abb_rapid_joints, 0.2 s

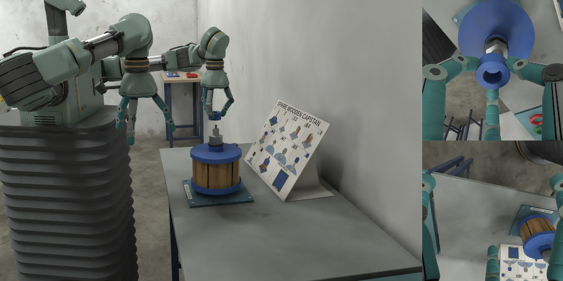R joints 115 63 -90 118 -117 131 100, 384 -320 327, 0 0 -100, 0 100 0, 142, tips 0 -82 147, 71 41 147, -71 41 147. L joints 95 14 -75 81 143 -135 -45, 531 42 288, -1 0 -100, 96 29 -1, 37, tips 0 26 145, 23 -13 146, -23 -13 146. Torso joints 381. Base. Camera 678 -1242 599, -12 95 -30, 99 12 0
T_ROB_R: MoveAbsJ [115.4,63.3,-90.0,118.5,-116.5,131.1,100.2], vmax, fine, tool0;
T_ROB_R: g_MoveTo 142.1;
T_ROB_R: Set_thumb [0.0,-81.8,146.7];
T_ROB_R: Set_index [70.7,40.8,146.7];
T_ROB_R: Set_middle [-70.7,40.8,146.7];
T_ROB_L: MoveAbsJ [95.3,14.5,-75.4,81.3,143.5,-135.2,-44.9], vmax, fine, tool0;
T_ROB_L: g_MoveTo 36.7;
T_ROB_L: Set_thumb [0.0,26.5,145.5];
T_ROB_L: Set_index [22.6,-13.0,145.7];
T_ROB_L: Set_middle [-23.0,-13.3,145.6];
Set_torso [381.0];
Set_base [0.0,0.0,0.0];

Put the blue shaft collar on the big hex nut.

T_ROB_R: MoveAbsJ [115.4,63.1,-89.9,118.5,-116.5,131.2,100.4], vmax, fine, tool0;
T_ROB_L: MoveAbsJ [93.9,12.9,-75.0,79.8,141.2,-134.5,-45.6], vmax, fine, tool0;
T_ROB_L: g_MoveTo 21.8;
T_ROB_L: Set_thumb [0.0,3.9,134.8];
T_ROB_L: Set_index [-6.5,3.6,127.8];
T_ROB_L: Set_middle [7.5,3.1,127.6];
Set_base [0.0,0.2,0.0];
